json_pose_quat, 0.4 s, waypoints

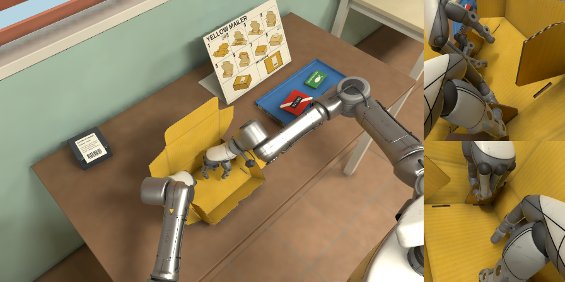R 652 2 829, -4 9 -100, 74 67 4, 27, tips 13 19 135, 17 78 136, 7 47 80, -11 43 72. L 684 130 824, 27 -1 -96, 2 100 0, 0, tips 18 -43 122, 20 -56 123, 7 -48 68, -11 -47 60. Base. Camera 187 486 1901, 43 -43 -79, -71 -70 0
{"right": {"position": [0.652, 0.002, 0.829], "rotation": [0.035, -0.405, -0.913, -0.035], "gripper": 0.027, "thumb": [0.013, 0.019, 0.135], "index": [0.017, 0.078, 0.136], "middle": [0.007, 0.047, 0.080], "ring": [-0.011, 0.043, 0.072]}, "left": {"position": [0.684, 0.130, 0.824], "rotation": [0.134, 0.012, 0.991, -0.003], "gripper": 0.000, "thumb": [0.018, -0.043, 0.122], "index": [0.020, -0.056, 0.123], "middle": [0.007, -0.048, 0.068], "ring": [-0.011, -0.047, 0.060]}, "base": [0.000, 0.000, 0.000]}

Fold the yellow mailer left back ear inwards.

{"right": {"position": [0.636, -0.018, 0.874], "rotation": [0.144, -0.456, -0.868, -0.132], "gripper": 0.028, "thumb": [0.013, 0.020, 0.135], "index": [0.017, 0.081, 0.135], "ring": [-0.011, 0.043, 0.071]}, "left": {"position": [0.684, 0.129, 0.821], "rotation": [0.132, 0.014, 0.991, -0.003], "thumb": [0.020, -0.066, 0.110], "index": [0.025, -0.036, 0.110], "ring": [-0.012, -0.047, 0.060]}}
